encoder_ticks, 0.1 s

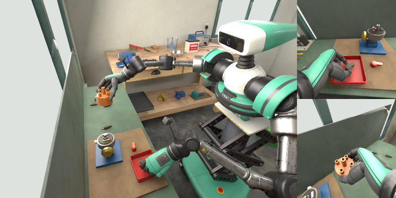R joints 99 36 -70 86 41 -72 112, 746 -130 206, 50 47 -73, 68 -74 0, 65, tips 15 6 124, 20 85 125, 4 86 125, -12 81 122, -27 81 110. L joints 46 42 -29 112 32 -71 74, 620 169 39, 23 -47 -85, -91 -42 -1, 7, tips 16 -31 124, 16 -61 125, 7 -45 63, -10 -43 56, -22 -42 51. Torso joints 142. Base. Camera 714 531 587, -23 -81 -54, -96 27 0
3180,2456,1249,3029,2510,1225,3325,65,15,6,124,20,85,125,4,86,125,-12,81,122,-27,81,110,2566,2524,1721,3322,2409,1239,2890,7,16,-31,124,16,-61,125,7,-45,63,-10,-43,56,-22,-42,51,142,0,0,2048

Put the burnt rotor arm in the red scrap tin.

3180,2456,1249,3029,2510,1224,3325,50,17,54,112,19,57,121,5,69,122,-12,74,121,-27,81,110,2566,2524,1721,3322,2409,1239,2890,0,16,-43,120,18,-48,121,7,-45,62,-10,-43,56,-22,-42,51,142,0,0,2048
